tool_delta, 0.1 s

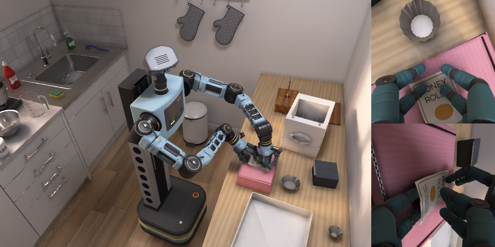R 283 1195 1077, 70 64 -31, 59 -77 -26, 26, tips 19 -24 130, 19 18 131, -19 18 131, -19 -24 130. L 362 1205 1034, 20 96 -21, -75 1 -66, 22, tips 18 19 132, 19 -19 131, -19 -18 131, -19 19 131. Base. Camera 1306, -4 65 76, 100 7 0

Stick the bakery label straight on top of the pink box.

R500499499500500500487t500506500i500493498m500494499r500509499 L500500503500501500501t500500500i500500500m500499500r500502501
